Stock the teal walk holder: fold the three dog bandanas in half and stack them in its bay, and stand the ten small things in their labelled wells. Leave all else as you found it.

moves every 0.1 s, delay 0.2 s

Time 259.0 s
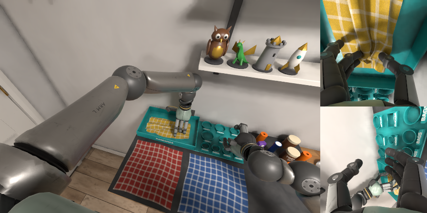C545 R583628332517557580471581449049t500466645i523533647m500533647r477533647e623618219 L534659370499600498527502596037t500520645i523431647m500465647r477462648e481559328

L498502498
L498503498
hold
hold
Lm500490501r500490501
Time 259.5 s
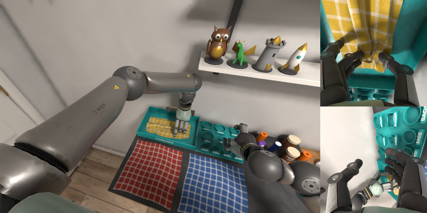C545 R583628332517557580471581449049t500466645i523533647m500533647r477533647e623618220 L534660370500600498527502596036t500519645i523431647m500465647r477465647e481560328

hold
Lm500490500r500490500
L498503498m500490500r500490500
Lm500490500r500490500
Lm500490500r500490500
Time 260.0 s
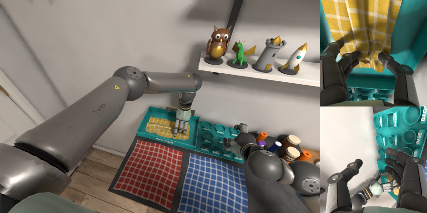C545 R584628332517557580471581449049t500466645i523533647m500533647r477533647e623618220 L534660370500600498527502596041t500519644i523431647m500460647r477458648e481560328

Lm500490500r500490499
Lm500491500r500491499
Lm500493500r500493499
Lm500494500r500495500
